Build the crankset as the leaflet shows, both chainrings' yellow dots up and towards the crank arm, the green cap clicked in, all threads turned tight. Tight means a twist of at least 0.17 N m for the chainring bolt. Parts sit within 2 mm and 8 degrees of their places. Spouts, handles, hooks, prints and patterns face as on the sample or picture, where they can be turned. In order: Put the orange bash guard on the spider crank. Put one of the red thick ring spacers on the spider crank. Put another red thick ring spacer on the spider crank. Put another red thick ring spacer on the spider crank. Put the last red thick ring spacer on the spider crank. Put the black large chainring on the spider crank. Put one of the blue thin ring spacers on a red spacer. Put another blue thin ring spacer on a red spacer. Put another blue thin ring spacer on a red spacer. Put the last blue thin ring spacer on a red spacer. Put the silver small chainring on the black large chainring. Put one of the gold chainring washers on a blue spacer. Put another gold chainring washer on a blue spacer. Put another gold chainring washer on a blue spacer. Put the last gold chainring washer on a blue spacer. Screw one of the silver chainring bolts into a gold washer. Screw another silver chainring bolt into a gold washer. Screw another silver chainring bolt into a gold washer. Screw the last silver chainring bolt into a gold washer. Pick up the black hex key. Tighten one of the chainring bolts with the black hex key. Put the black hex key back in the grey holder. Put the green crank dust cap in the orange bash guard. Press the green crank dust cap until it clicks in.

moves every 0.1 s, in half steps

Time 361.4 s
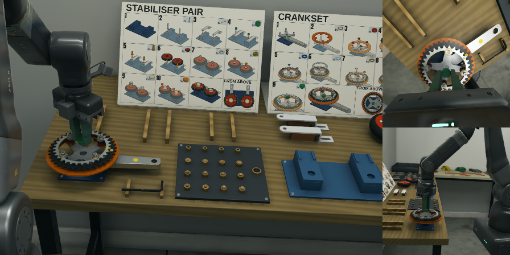C535 R445662469501600500583499445022e429531413

R498506499
hold
hold
hold
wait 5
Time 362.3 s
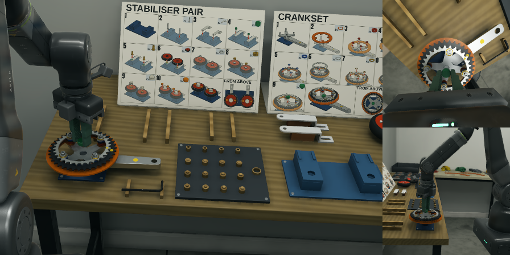C535 R445662469500600500584500445022e429531414

R501508498
R501516498
R499522497
R499522497
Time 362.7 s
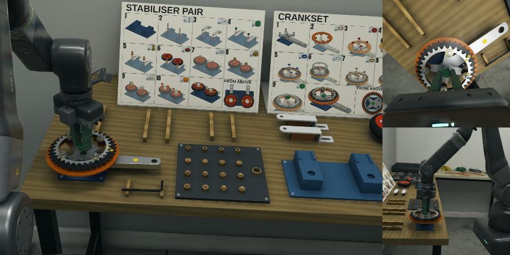C535 R445666469500600500584500445022e429533416

R499516497
R501512498
R501510498
R501508498
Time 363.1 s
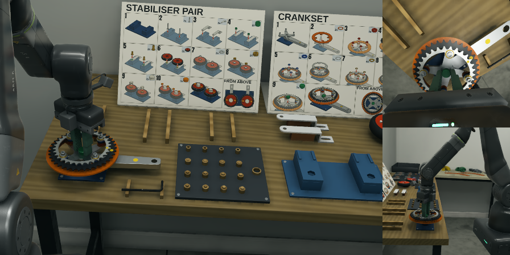C535 R445669469500600500584500445022e429534419

hold
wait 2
R499502497500500500510
R499502497500500500505
hold
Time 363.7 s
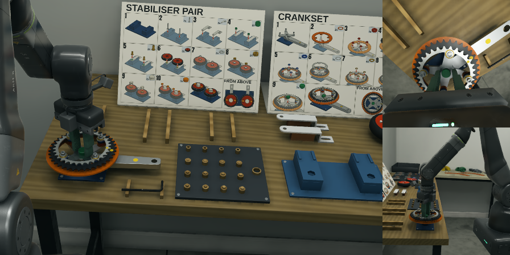C535 R445670468500600500584500445032e429534419

hold
hold
hold
R500498500
R500492500
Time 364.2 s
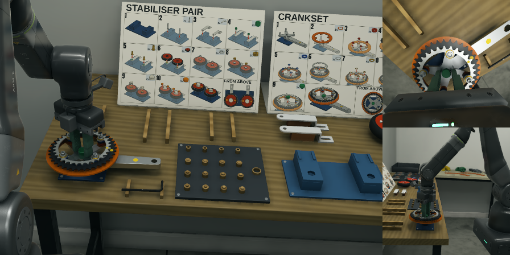C535 R445670469500600500584500445027e429534420

R501488498
R501486498
R500488500
R500492500
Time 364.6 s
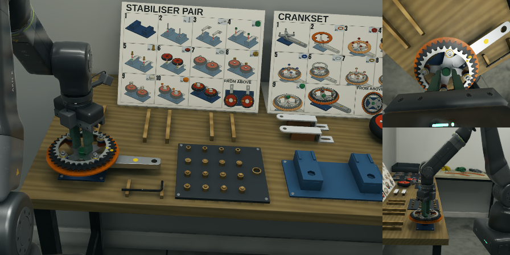C535 R445667469500600500584500445027e429533418

hold
R501498498
R501498498502500501474
hold
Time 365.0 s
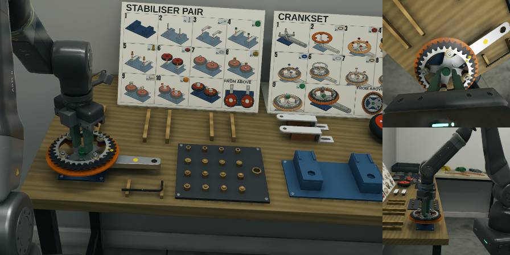C535 R445667469500600500584500445027e429533417

hold
hold
hold
hold
hold
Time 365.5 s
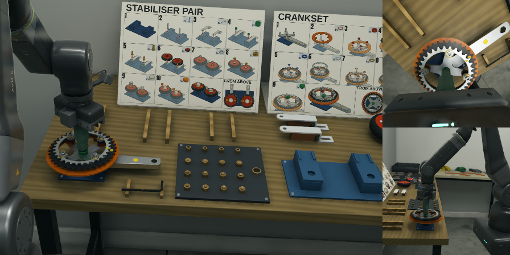C535 R445667469500600500584500445000e429533417

R499504497
R499508497
R500510500
R500512500
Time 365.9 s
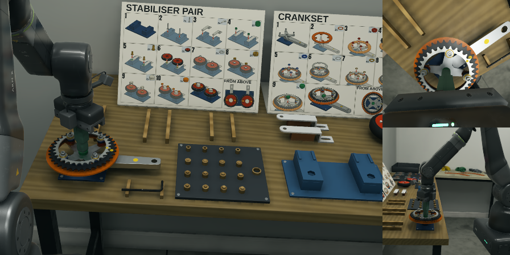C535 R445668469500600500584500445000e429533418

R500518500
R501522498
R501528498
R500530500498500499500
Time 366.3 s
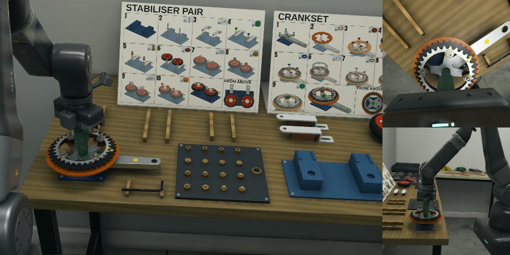C535 R445668469500600501584501445000e429533419

hold
hold
R500522500
R501512498
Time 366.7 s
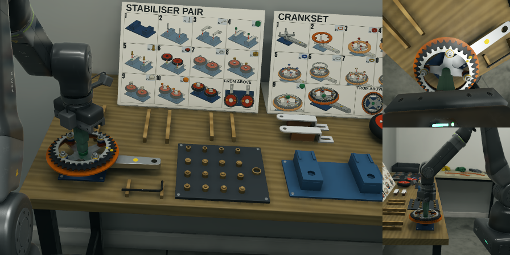C535 R445668469500600500584500446000e429534419

R501502498
R501494498500500500529
hold
hold
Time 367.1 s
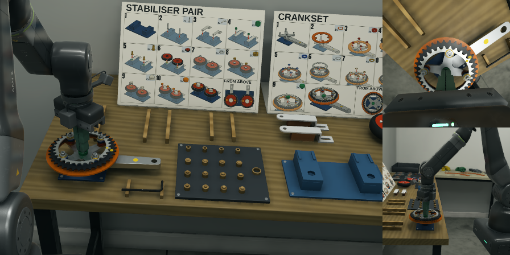C535 R445667469500600500584500446012e429533417

R500498500
hold
hold
hold
R501504498
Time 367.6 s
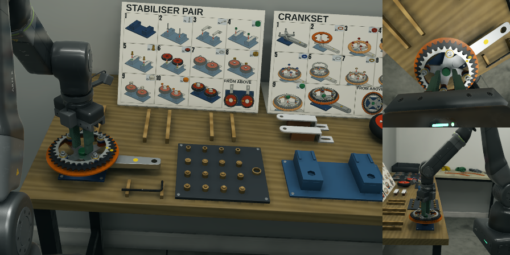C535 R445667469500600500584500446029e429533418

R501508498
R499510497
R499510497
hold
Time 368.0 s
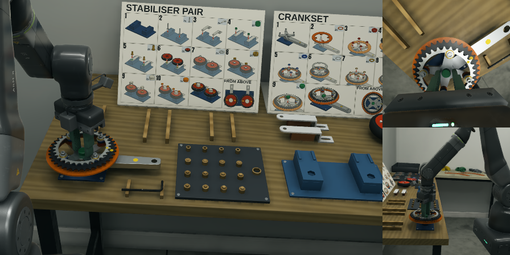C535 R445670469500600500584500446029e429534419

R501502498
R501500498500500500497
hold
hold
hold
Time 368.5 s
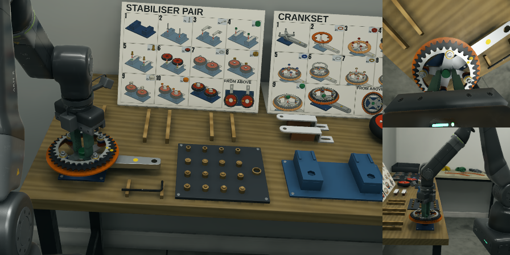C535 R445670469500600500584500446026e429534420

R498500499500500500497
hold
R501498498500500500497
R501496498
R501494498
R501492498
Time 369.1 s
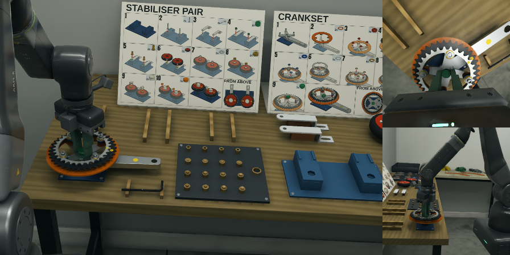C535 R445670469500600500584500446022e429534420

R501490498
R501490498
hold
hold
